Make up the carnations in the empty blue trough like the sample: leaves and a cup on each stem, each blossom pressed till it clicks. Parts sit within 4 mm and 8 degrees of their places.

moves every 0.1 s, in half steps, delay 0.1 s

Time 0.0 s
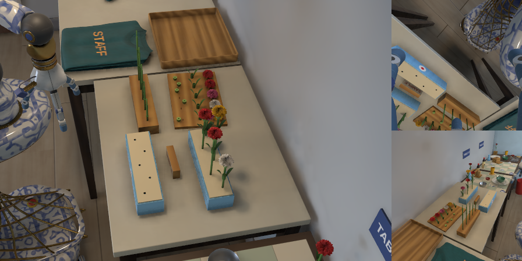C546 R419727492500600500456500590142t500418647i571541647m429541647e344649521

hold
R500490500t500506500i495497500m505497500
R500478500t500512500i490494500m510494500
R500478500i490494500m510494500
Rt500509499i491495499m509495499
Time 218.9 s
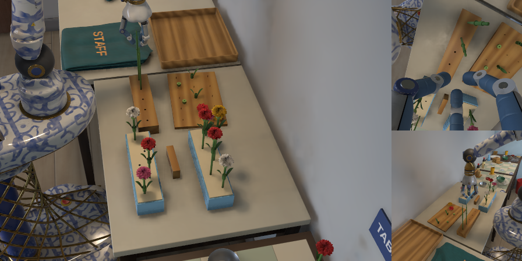C546 R467735584500600499599500511020t500482646i516509646m485509646e404639542

R498522528502498500500
R498526510
R500518502
hold
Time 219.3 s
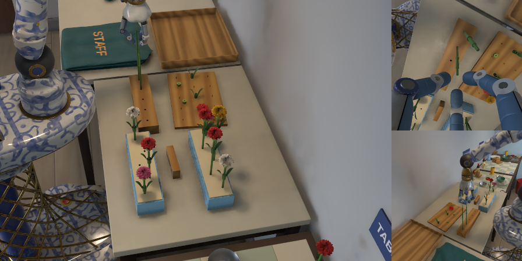C546 R466739590500600500599500512020t500482646i516509646m485509646e409640544

R500500498
hold
hold
hold
R500516502
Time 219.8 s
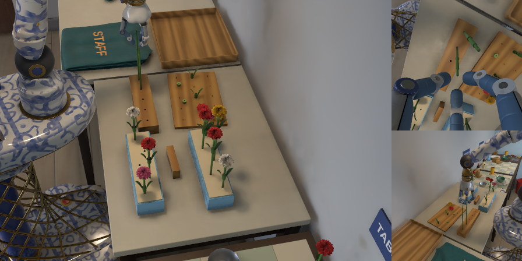C546 R466740590500600500599500512020t500482646i516509646m485509646e409640544

R498532502
R498544502
R500548500t500502500i498499500m502499500
R500546500498500500500t500501500i498499499m502499499
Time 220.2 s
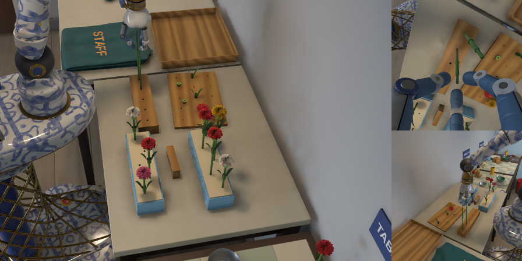C546 R466746590500600500599500512020t500482646i516509646m485509646e412640546

R500536500t500505498i493496497m507496497
R500524500t500501500i499500500m500501500
R500512498t500503499i496498499m504498499
R500506500t500499502i502501502m498501502
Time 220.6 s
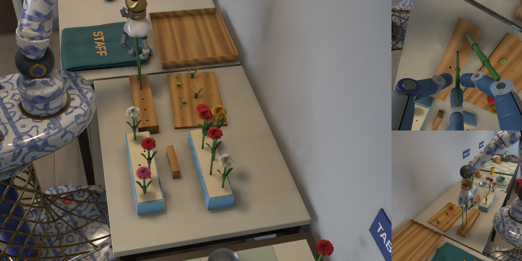C546 R466754590500600499599501512011t500485645i511507645m489506645e417642548

Rt500503501i498499501m502499501
Ri498499501m502499501
Rt500505500i496498500m503498500
Rt500505500i496498500m504498500
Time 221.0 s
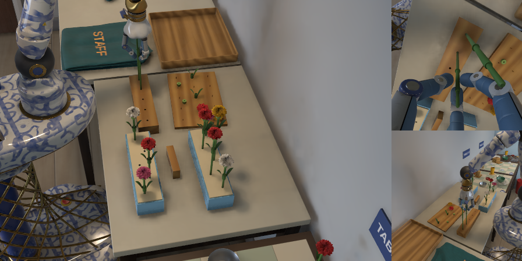C546 R466755590500600499599500512010t500487647i511507646m489507646e417642548

Rt500505500i496498500m504498500
Rt500503500i496497500m504498500
Rt500504498i495496497m505497497
Rt500509494i489493492m511493492
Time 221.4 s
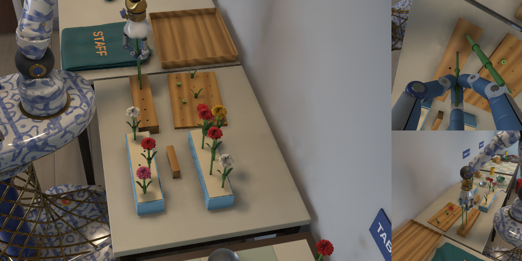C546 R466754590500600499599500512003t500491647i508505648m492505647e417642548

Rt500513492i484491488m516490488
Rm515491490
Ri485492490m514491490
hold
R500496500
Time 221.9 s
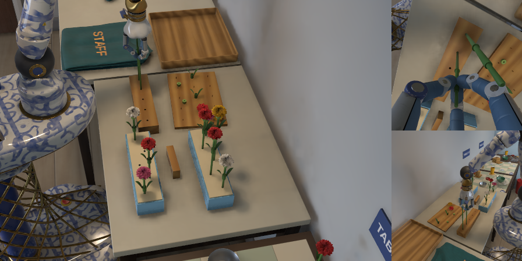C546 R466755590500600499599500512001t500492646i507504646m493504646e417642548

R500480500
R500464500
R500456498
R502456492
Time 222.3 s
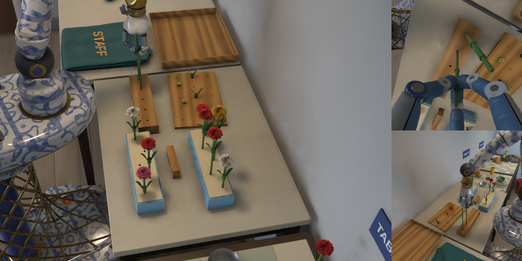C546 R466748590500600499599500512001t500492646i507504646m493504646e413641546

R508460474
R516464450
R522470424
R526474406
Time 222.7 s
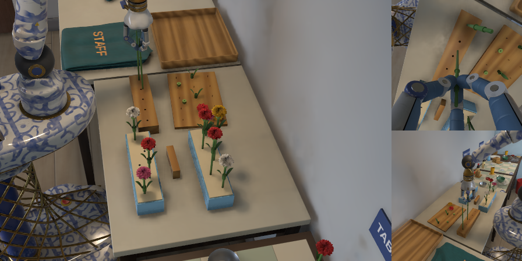C546 R469740580500600500599500512001t500492646i507504646m493504646e407639542

R526480396
R524484392500500500500
R522488392
R520490392
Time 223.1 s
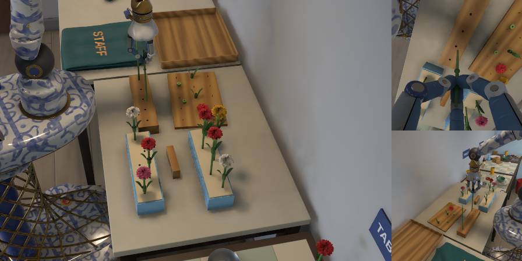C546 R474737557500600501599500512001t500492646i507504646m493504646e403639538

R518492390
R514492390
R510494388
R506498388
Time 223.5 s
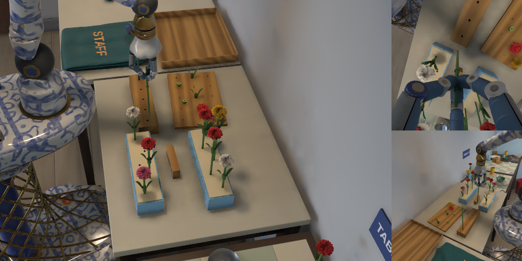C546 R477735533500600501599500513001t500492646i507504646m493504646e403639536

R502502394
R498506402
R494510422
R492516444
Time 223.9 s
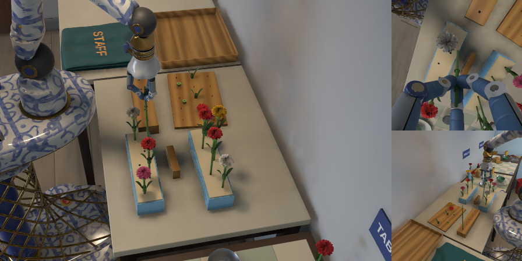C546 R477736513500600501599500512001t500492646i507504646m493504646e406639533

R494524472
R498528490
R500518500
R500506500i485493490m513491491
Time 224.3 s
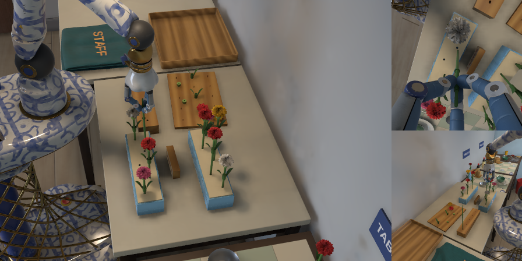C546 R477741509500600500599500512001t500492646i507504646m493504646e409640533

hold
hold
hold
R500502504500500502500
R500504506
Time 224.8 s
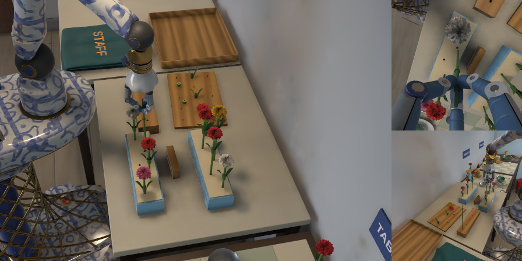C546 R476741509500600500599500512001t500492646i507504646m493504646e409640533

R500504506500500502500
R498504504500500502500
hold
hold
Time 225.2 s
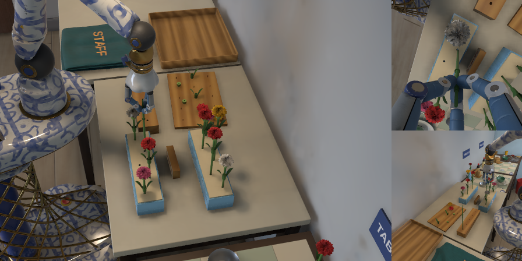C546 R476742510498600500599502513001t500492646i507504646m493504646e410640533

R500500500
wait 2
R500500500
R498502500
R498506500
R500508498
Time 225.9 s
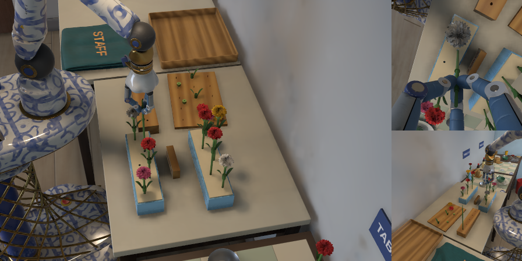C546 R476743510498600500599502512001t500492646i507504646m493504646e410640533

R502508498
R500510500
R500510500
hold
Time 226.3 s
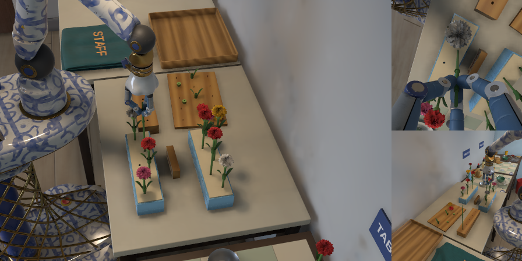C546 R476745510498600500599502512001t500492646i507504646m493504646e411640533

R500500500
hold
hold
R500508500t500510494i487494492m511492492
R500518500500500502500t500507496i491496495m507494495
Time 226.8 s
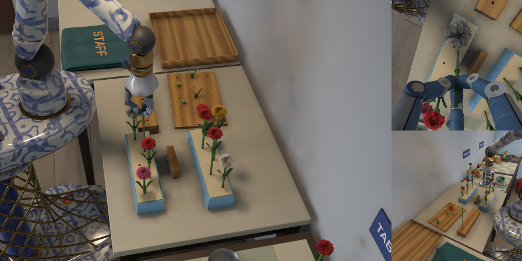C546 R476745510498600500599502512001t500492646i507504646m493504646e411640533

R500526500t500505497i493498496m505495496
R500526502t500504498i495499498m504496498
R500524502t500503498i497499498m503497498
R502518500t500502499i498499499m502498499
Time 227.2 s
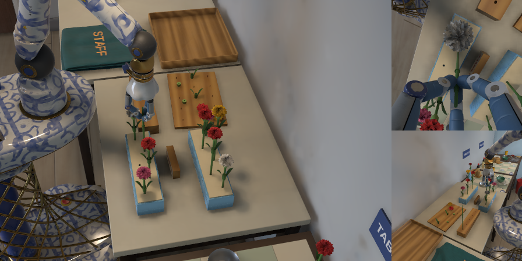C546 R476750510497600500599503512002t500491646i507505646m492504646e414641532

R502512500i498499499m502498499
R500506500t500501499i499500499m501499499
Rt500501500i499500500m501500500
Rt500499500i500501500m499500500
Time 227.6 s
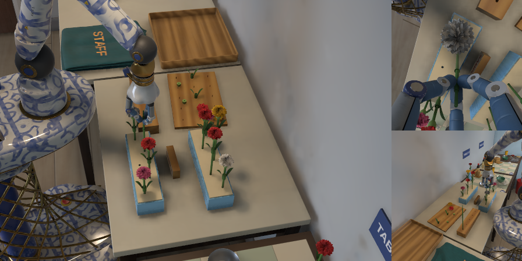C546 R476753510497600500599503512004t500491646i508505646m491505646e416641532

R500500500i501501500m499500500
Rt500498500i502501500m498501500
Rt500497500m498501500
Rt500497500i503501500m497502500
R500500500t500497500i503501500
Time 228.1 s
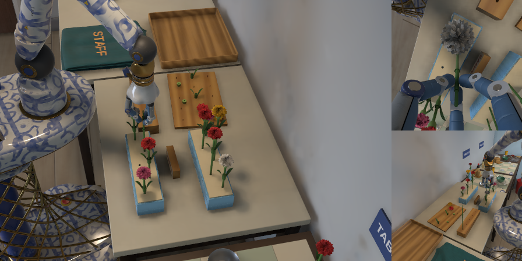C546 R476753510497600500599503512009t500488646i510507646m489506646e416641532

Rt500498500
Rm499501500
Rt500499500
Ri501500500
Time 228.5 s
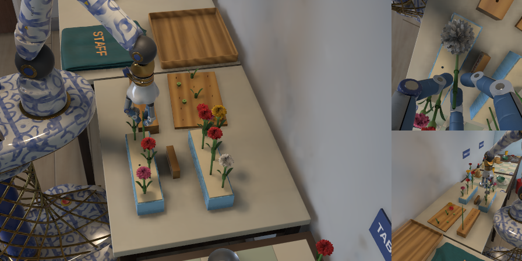C546 R476753510497600500599503512013t500485646i512507646m487507646e416641532

hold
hold
R500480500
R500460500
R500446500
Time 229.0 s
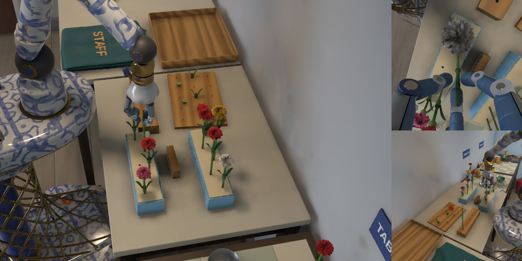C546 R476751510497600500599503512014t500485646i513507646m487507646e415641532

R500442500t500497500i503502500m497502500
R502452508t500494500i505503500m494503500
R506466518m495503500
R514482542
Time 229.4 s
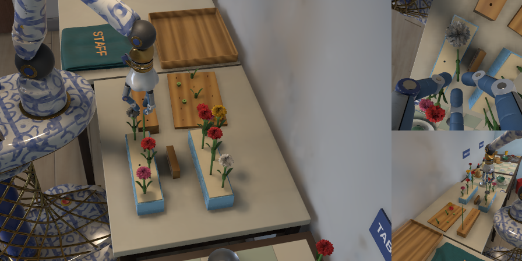C546 R476740510498600500599502512019t500482646i515509646m485509646e409640533

R522496566
R526510586
R530520596
R532526600500500498500
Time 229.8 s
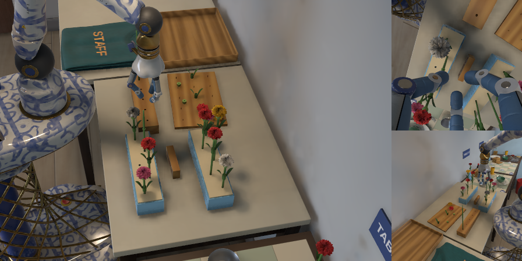C546 R481739526497600499599503512026t500479646i518510646m482510646e411640536

R532530600
R530534598e544512512
R532538596
R532540596
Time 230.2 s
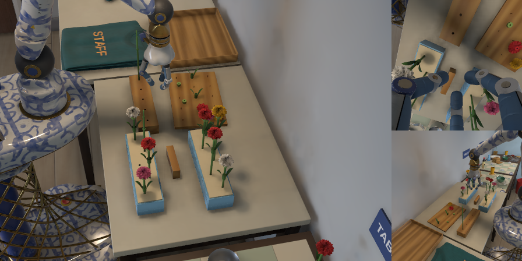C546 R487745545498600499599503512026t500479646i518510646m482510646e418642538

R532540598
R530542596502498498500
R530544594502498496500
R530544596
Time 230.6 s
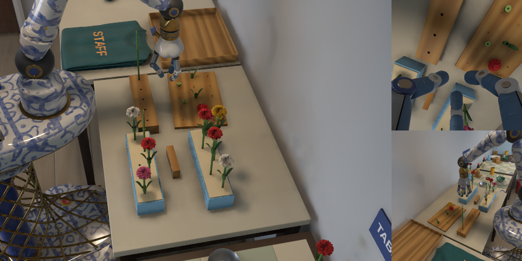C546 R493754566498600499599503513026t500479646i518510646m482510646e430646544

R532546594
R532548594
R530548592
R530548592
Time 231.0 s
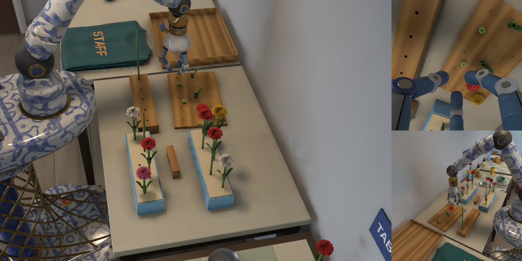C546 R500765589498600499599502513026t500479646i518510646m482510646e444657557

R530550592
R530552588502500496500
R528552582
R522544566
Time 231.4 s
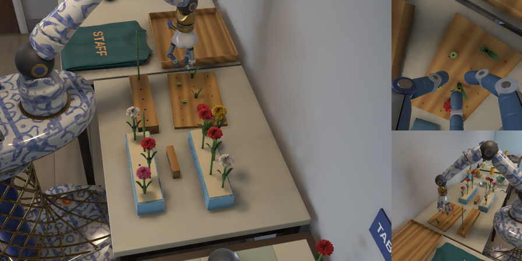C546 R506776609499600499599501513026t500479646i518510646m482510646e452670569

R516538548
R510534524
R506530508
R502518500
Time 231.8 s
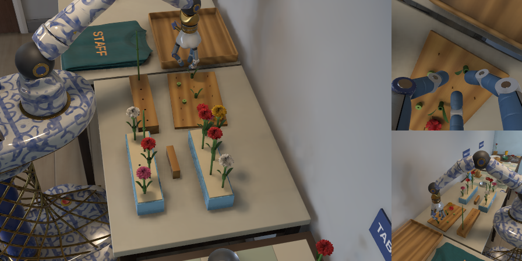C546 R508784617499600500599501513026t500479646i518510646m482510646e455677574

hold
hold
hold
R502510500
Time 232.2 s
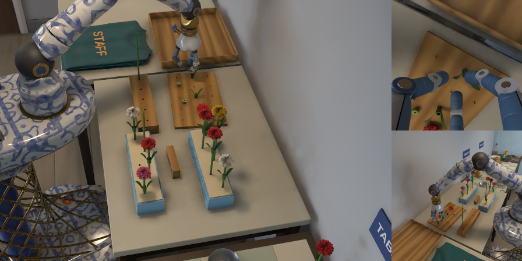C546 R508786618500600500599500513026t500479646i518510646m482510646e456678575

R502524500500498500500
R506534500
R510536500t500502500i498499500m502499500
R514532502i498499499m502499499
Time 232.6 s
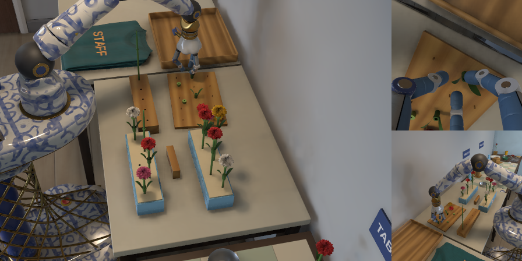C546 R509791618499600500599501514026t500479646i518510646m482510646e458682576

R516528502t500504499i495497498m505497498
R514520500t500503500i498499500m503499500
R510514500t500502499i497499499m503499499
R504508500t500500501i501501502m499501502
